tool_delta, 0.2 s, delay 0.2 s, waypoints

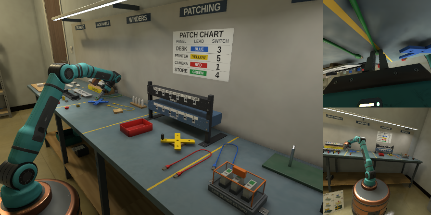R -534 448 1636, -59 73 -34, 50 0 -87, 12. Base. Camera 1284, 0 31 95, 100 0 0

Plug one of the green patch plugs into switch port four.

R456491445506503507488 B500500500
